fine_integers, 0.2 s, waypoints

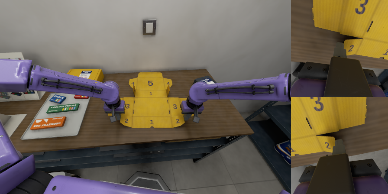R 460 -179 46, 0 -1 -100, 12 -99 1, 0. L 417 196 46, 0 1 -100, 12 -99 -1, 0. Base. Head 7 49. Camera 126 9 578, 65 8 -76, 12 -99 0
45987,-17854,4555,31298,1807,42,0,41694,19614,4617,-31277,-1871,-54,0,0,0,0,1206,8603

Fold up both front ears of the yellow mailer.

46138,-18948,2163,31395,1943,202,1,41572,20705,2222,-31327,-1963,-224,0,-1,0,-7,1268,8588
